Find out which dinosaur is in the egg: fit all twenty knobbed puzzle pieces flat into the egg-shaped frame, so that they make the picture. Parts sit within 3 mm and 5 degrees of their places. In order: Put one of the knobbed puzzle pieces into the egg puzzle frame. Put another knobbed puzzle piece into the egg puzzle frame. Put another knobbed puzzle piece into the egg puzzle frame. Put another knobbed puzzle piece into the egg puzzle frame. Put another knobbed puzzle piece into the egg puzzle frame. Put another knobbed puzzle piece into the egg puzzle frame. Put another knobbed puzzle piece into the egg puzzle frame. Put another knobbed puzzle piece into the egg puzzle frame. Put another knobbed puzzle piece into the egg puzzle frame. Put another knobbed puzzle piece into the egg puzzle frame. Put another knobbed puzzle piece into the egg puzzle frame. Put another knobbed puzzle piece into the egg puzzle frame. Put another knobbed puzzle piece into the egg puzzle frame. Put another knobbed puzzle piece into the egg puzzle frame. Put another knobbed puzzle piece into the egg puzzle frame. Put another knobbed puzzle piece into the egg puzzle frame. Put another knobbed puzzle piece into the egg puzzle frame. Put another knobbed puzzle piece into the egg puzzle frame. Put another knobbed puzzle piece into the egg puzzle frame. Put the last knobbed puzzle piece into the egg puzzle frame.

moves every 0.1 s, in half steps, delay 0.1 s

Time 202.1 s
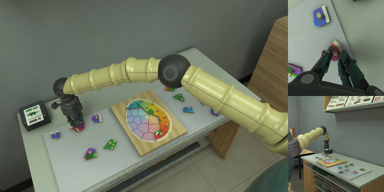C547 R407727416500600500521500598024e518628392

R499520498
R500512500
R501506502500500500487
hold
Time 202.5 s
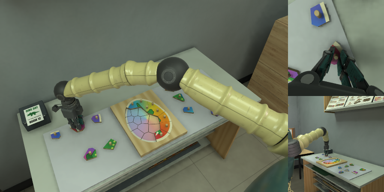C547 R407730416500600500521500598017e517630392

R500500500
hold
R500498500
R500480500
R502460499
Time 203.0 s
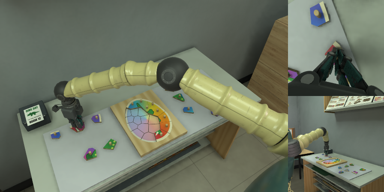C547 R407730416500600500521500598006e517631392

R513450497500492500500
R526454493500480500500
R550462490500462500500e548434533
R573468483500444500500e565424547
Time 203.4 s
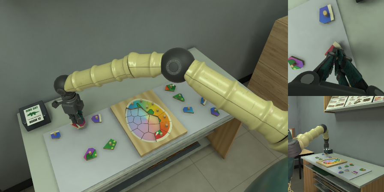C547 R410721415500600500510500599006e520622393

R598474481499426498500e580420555
R612478476499414498500e591424558
R619488472499408498500e597436561
R622494472499406498500e597452561
